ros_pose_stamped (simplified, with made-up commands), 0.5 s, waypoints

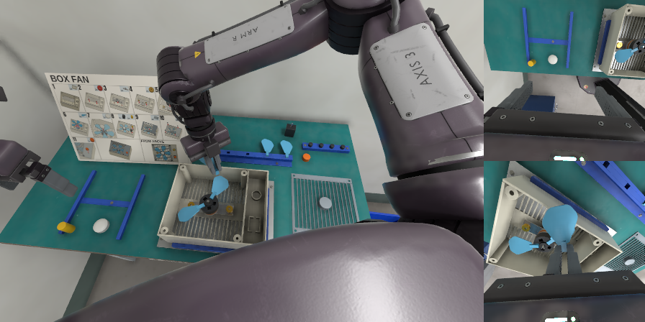R 421 -44 154, -26 -7 -96, 24 -97 0, 9. L 400 287 298, 0 -1 -100, -42 -91 0, 110. Base. Camera 122 -20 651, 50 -17 -85, -32 -95 0
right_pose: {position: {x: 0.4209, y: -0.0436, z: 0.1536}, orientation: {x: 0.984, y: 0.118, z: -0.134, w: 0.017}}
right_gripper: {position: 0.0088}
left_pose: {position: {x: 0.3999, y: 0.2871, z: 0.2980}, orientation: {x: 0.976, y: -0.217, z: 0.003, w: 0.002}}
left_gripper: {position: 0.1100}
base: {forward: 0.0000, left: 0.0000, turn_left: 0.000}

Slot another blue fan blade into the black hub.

right_pose: {position: {x: 0.3782, y: 0.0128, z: 0.1182}, orientation: {x: 0.961, y: 0.250, z: -0.117, w: 0.030}}
right_gripper: {position: 0.0000}
left_pose: {position: {x: 0.3996, y: 0.2874, z: 0.2980}, orientation: {x: 0.976, y: -0.217, z: 0.003, w: 0.002}}
base: {forward: 0.0000, left: -0.0001, turn_left: 0.000}
